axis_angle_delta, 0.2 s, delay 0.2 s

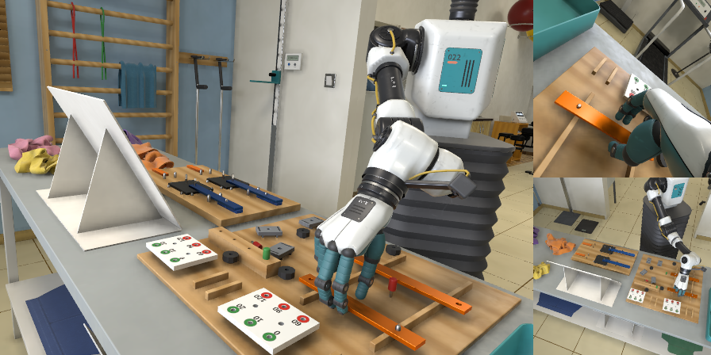R 676 -247 34, 0 0 -100, 77 -64 0, 35, tips 15 22 124, 24 71 126, 6 72 125, -10 40 66, -21 39 59. Base. Camera 1177 -289 315, -96 -16 -24, -19 98 7

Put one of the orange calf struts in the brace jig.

position: 0.0 0.0 -0.4; rotation: -0.64 -0.77 0.04 0.1; gripper: 2.8; thumb: 0.0 0.5 0.0; index: 0.0 -0.6 0.0; middle: 0.0 -0.5 0.0; ring: 0.0 0.0 0.0; little: 0.0 0.0 0.0
base: 0.0 0.0 0.0
